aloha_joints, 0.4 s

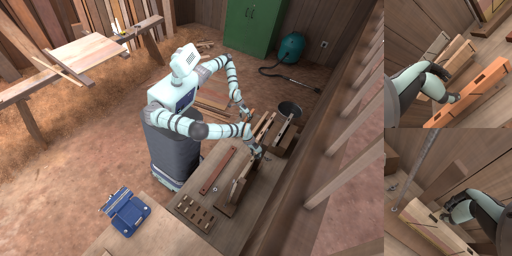R joints 115 29 -107 80 91 -64 103, 609 8 241, 0 0 -100, 100 0 0, 6, tips 13 31 104, 19 50 105, 4 50 106. L joints 0 87 -24 132 32 -53 88, 393 353 114, 12 0 -99, -99 0 -12, 40, tips 12 -13 104, 18 -66 105, 3 -66 105. Torso joints 216. Base. Camera 710 -736 1286, -38 51 -77, 80 60 0
[-0.006, 1.513, -0.417, 2.307, 0.556, -0.925, 1.533, 0.50, 0.012, -0.013, 0.104, 0.018, -0.066, 0.105, 0.003, -0.066, 0.105, 2.002, 0.513, -1.867, 1.396, 1.583, -1.111, 1.806, 0.08, 0.013, 0.031, 0.104, 0.019, 0.050, 0.105, 0.004, 0.050, 0.106, 0.216, 0.000, 0.000, 0.000]

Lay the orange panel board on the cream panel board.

[-0.102, 1.513, -0.401, 2.201, 0.443, -0.756, 1.500, 0.50, 0.012, -0.012, 0.104, 0.018, -0.066, 0.105, 0.004, -0.066, 0.105, 2.002, 0.514, -1.867, 1.397, 1.578, -1.109, 1.808, 0.00, 0.012, 0.038, 0.103, 0.018, 0.046, 0.105, 0.004, 0.046, 0.105, 0.216, 0.000, 0.000, 0.000]
